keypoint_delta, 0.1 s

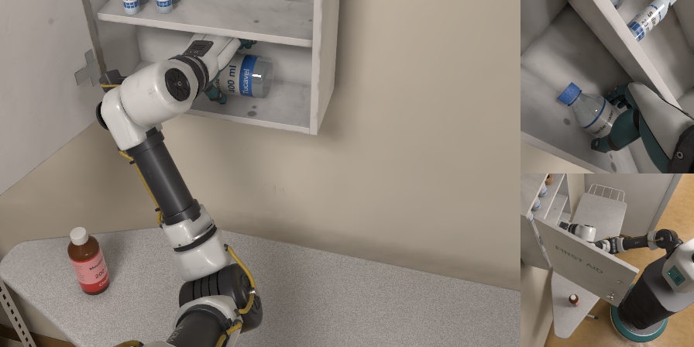R -72 554 843, 34 78 53, 21 -61 76, 78, tips 14 0 124, 21 93 125, 3 93 125, -13 93 122, -28 94 107. Camera 1860, -2 68 73, 100 3 0

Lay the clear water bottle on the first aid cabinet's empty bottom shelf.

R495508481509492529505461520t500494499i500500500m500500500r500500500l500500500
